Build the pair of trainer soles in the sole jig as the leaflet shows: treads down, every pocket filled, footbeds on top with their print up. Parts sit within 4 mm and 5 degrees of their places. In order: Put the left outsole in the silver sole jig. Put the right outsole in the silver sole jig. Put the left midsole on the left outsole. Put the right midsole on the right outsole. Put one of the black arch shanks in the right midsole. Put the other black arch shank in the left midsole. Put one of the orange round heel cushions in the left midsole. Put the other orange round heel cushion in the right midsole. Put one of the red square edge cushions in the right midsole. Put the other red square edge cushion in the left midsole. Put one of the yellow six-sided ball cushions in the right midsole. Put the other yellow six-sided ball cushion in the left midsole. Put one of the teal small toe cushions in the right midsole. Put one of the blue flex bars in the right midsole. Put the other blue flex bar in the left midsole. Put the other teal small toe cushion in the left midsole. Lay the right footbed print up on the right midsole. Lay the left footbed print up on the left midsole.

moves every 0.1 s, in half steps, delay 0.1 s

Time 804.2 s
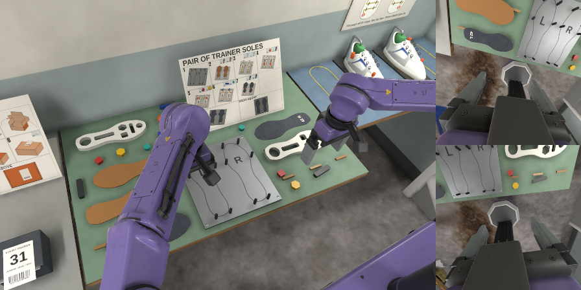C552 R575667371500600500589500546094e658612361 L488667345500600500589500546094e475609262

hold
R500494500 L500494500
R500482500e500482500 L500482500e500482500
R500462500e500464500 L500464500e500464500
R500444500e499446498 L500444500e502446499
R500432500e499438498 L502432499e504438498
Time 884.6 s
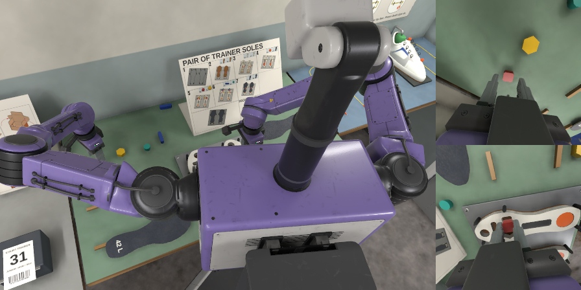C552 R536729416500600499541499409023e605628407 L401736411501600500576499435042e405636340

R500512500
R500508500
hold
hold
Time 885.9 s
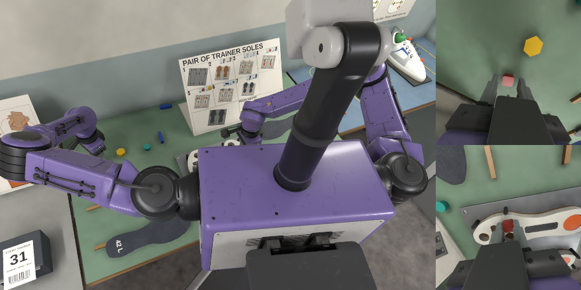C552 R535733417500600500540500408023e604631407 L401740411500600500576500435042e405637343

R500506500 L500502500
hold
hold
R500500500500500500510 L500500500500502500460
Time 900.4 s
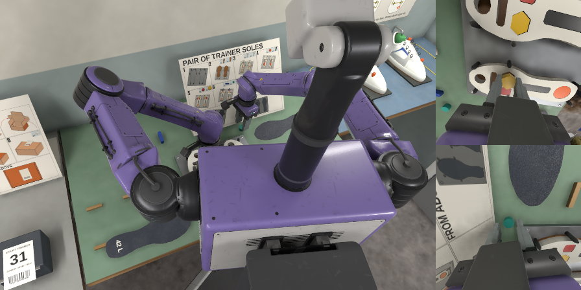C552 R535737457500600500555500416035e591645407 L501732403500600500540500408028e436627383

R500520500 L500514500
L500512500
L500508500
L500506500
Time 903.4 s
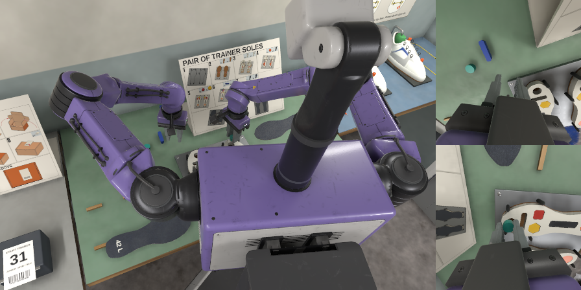C552 R524728432500600500561500421023e594633407 L470727428500600500599500487031e426625375

R498518494 L433514556501436502500
R499512498 L444526547501446502500
R500508500 L461536531500462500500
L478540520
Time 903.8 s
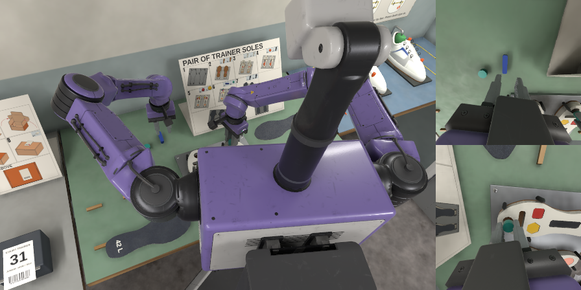C552 R523731429500600500562500422023e593635407 L458729438500600500596500526031e427627376

L489536509500490500500
L495528504
L498520501
L500512500
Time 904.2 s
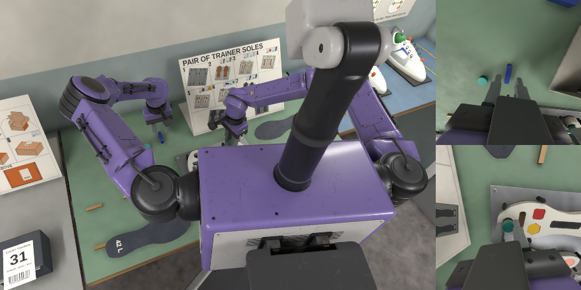C552 R523732429500600500562500422023e592635407 L455734441500600499594500535031e428630378

hold
hold
hold
hold
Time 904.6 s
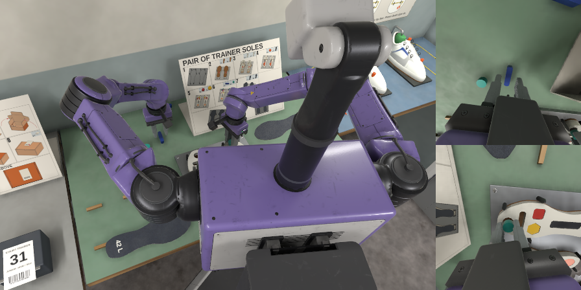C552 R523732429500600500562500422023e592635407 L455736441500600500593500536031e429631378

R503500501 L500508500
R503504501 L500516500502500499500
R503508501 L500526500
R501512502 L500528500
R501514502 L500524500
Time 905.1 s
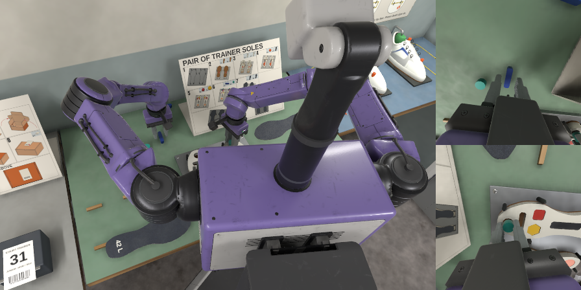C552 R523732429500600500562500422023e592635407 L455738441500600500593500536031e429632379

R500514500 L500518500
R500512500 L500512500
hold
R500504500 L500502500
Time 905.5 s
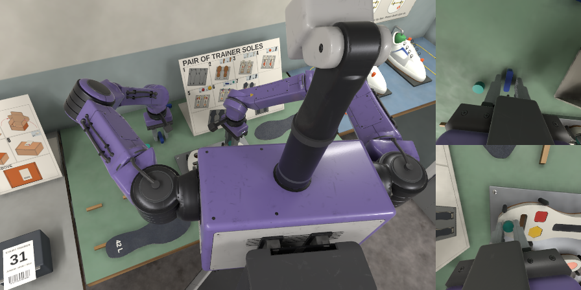C552 R523734430500600500562500422023e592637407 L455741441500600500593500536031e430634380

hold
R500502500500500500510 L500500500500500500469
R500500500500500500507
hold
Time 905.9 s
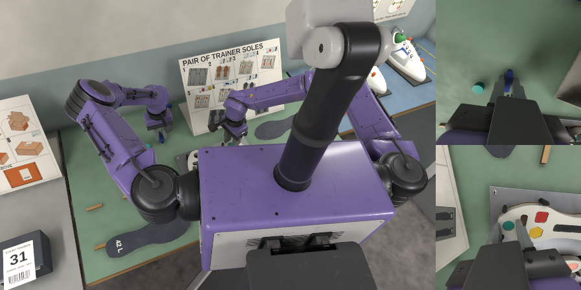C552 R523735430500600500562500422033e592637408 L455741441500600500593500535019e430634380

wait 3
R500486500 L500486500e493496494
R504472500 L502470499e489486489
R520460511500502500500 L504442498500502500500e485472485
R542456522500504500500 L511422495500508500500e483462481
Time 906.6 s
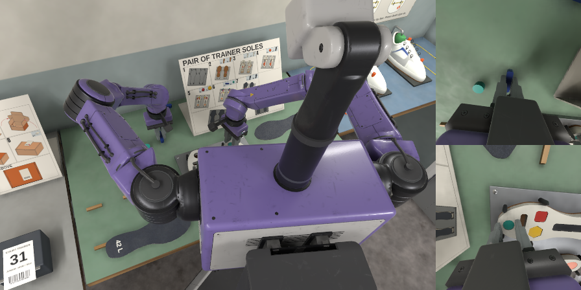C552 R523733430500600500562500422030e592636407 L455740441500600500593500536012e429634379

R576464542500508500500 L525420492500516500500
R605476558500510500540 L541432489500524500500
R625488571500512500540 L560456483498536501500
R634496576500512500528 L575478482498544501500
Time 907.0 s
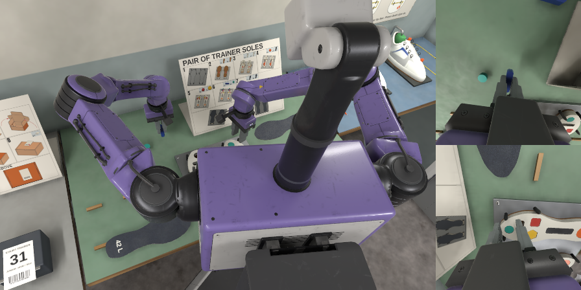C552 R532728435500600500560500420048e600632407 L457729440500600501596499530012e427628376

R637498579500512500500 L584492478498550501500
R639500579500514500500 L586498477500552500500e523498519
R640500580500514500500 L587498475500554500500e523502519
R639500579500514500500 L589500474500554500500
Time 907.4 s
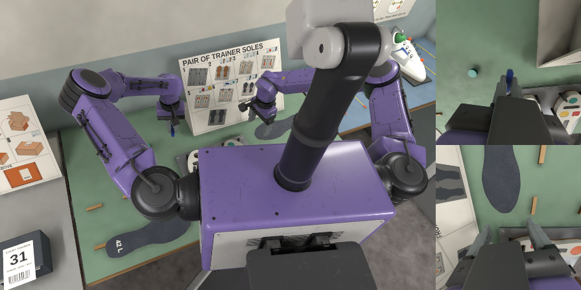C552 R549727445500600500555500417076e613631406 L467726438500600500600500510012e430625378

R639502579499514498500 L590500476500554500500
R636506576499514498500 L590500476500554500500
R619524567 L590500476499554498500
R599540554502508499500 L588500476499554498500e536506524
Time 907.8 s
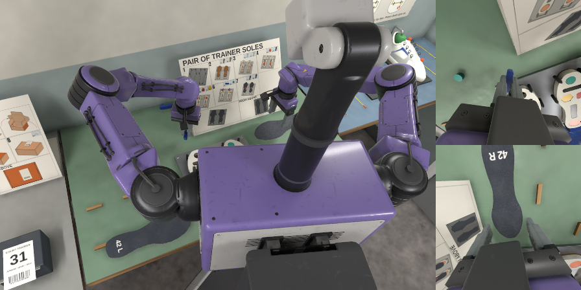C552 R572727459500600500548500412076e622633404 L482726434500600500598500478012e435625382

R565548536502506499500 L588500476499554498500e536512524
R537548521 L587500475500554500500e540508524
R517540510 L589498474500554500500e542508524
R506530504 L589500474500554500500e548512526
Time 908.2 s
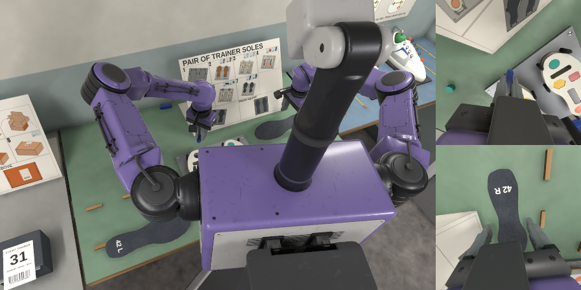C552 R585733466500600500545500411076e623638403 L496726431500600500587500451012e440626386

R503520501 L590498476500554500500
R500512500 L588500476500554500500
L590500476500554500500
L588502476500554500500e554516521
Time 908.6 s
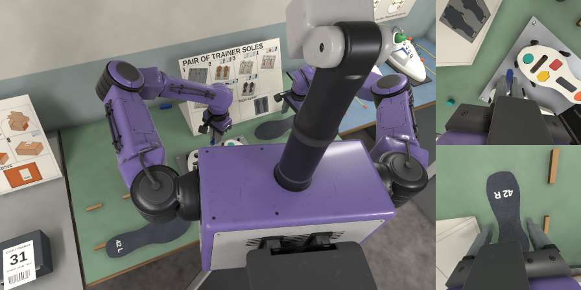C552 R585737466500600500545500410076e622641404 L507726427500600500573500431012e448628389

L581502477502550499500e551516518
L572508481502544499500e546522516
L554514484501534497500
R500500500 L537522489499522498500
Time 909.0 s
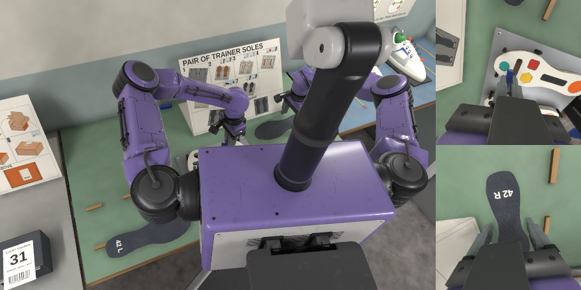C552 R585738466500600500545500410076e622641404 L522726424500600500549500413012e456630393

L519524494
L510522498
L504516498500502500500
L502512499
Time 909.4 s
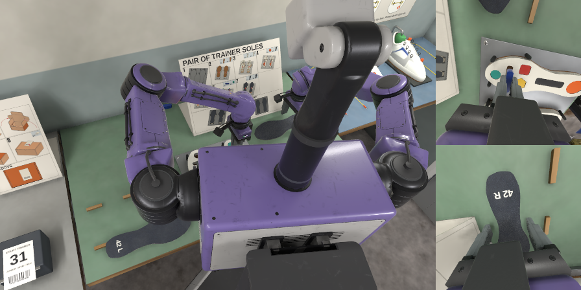C552 R585738467500600500545500410076e622641404 L526730423500600500540500408012e459633394

hold
hold
hold
hold
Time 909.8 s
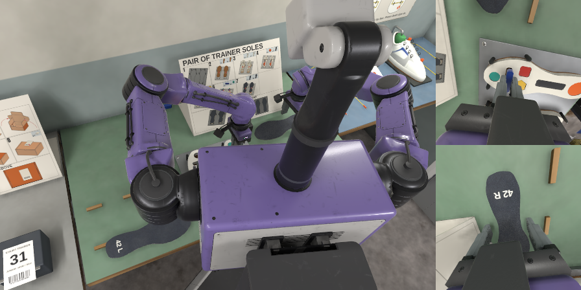C552 R585738467500600500545500410076e622641404 L527731423500600500540500408012e460634394

L497502499
L496504500501500502500
L496508500
L498512501
L498516501
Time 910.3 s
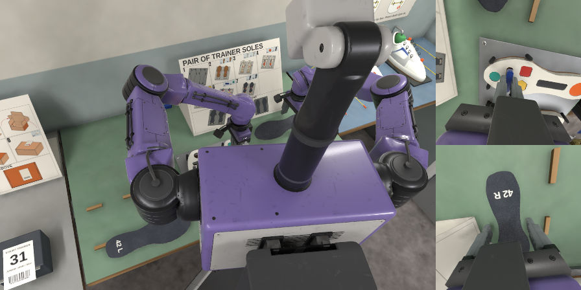C552 R585738466500600500545500410076e622641404 L526732423500600500540500408012e460634394

L500516500
L500514500
L500510500500500500510
L500506500500500500507
